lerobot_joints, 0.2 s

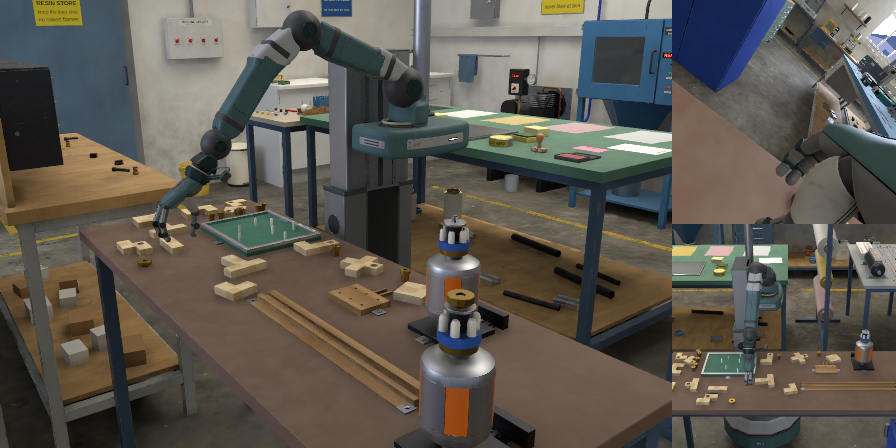R joints 97 57 87 0 0, -1 -655 98, 1 1 -100, -12 -99 -1, 48, tips 15 15 124, 21 78 125, 4 78 125. Torso joints 732. Base. Camera 1438 -1166 569, -79 54 -29, 56 83 -2
{"j1.pos": 96.6, "j2.pos": 56.9, "j3.pos": 86.6, "j4.pos": 0.0, "j5.pos": 0.4, "grip.pos": 50, "thumb_x.pos": 15.2, "thumb_y.pos": 15.2, "thumb_z.pos": 124.1, "index_x.pos": 21.2, "index_y.pos": 78.2, "index_z.pos": 125.4, "middle_x.pos": 4.4, "middle_y.pos": 78.2, "middle_z.pos": 125.0, "t1.pos": 731.7, "forward.pos": 0.0, "left.pos": 0.0, "turn_left.pos": 0.0}

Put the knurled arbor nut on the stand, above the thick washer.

{"j1.pos": 100.4, "j2.pos": 64.7, "j3.pos": 73.6, "j4.pos": 4.6, "j5.pos": -0.1, "grip.pos": 50, "thumb_x.pos": 15.0, "thumb_y.pos": 15.5, "thumb_z.pos": 124.5, "index_x.pos": 21.2, "index_y.pos": 78.4, "index_z.pos": 125.4, "middle_x.pos": 4.4, "middle_y.pos": 78.0, "middle_z.pos": 125.2, "t1.pos": 731.6, "forward.pos": 0.0, "left.pos": 0.0, "turn_left.pos": 0.0}
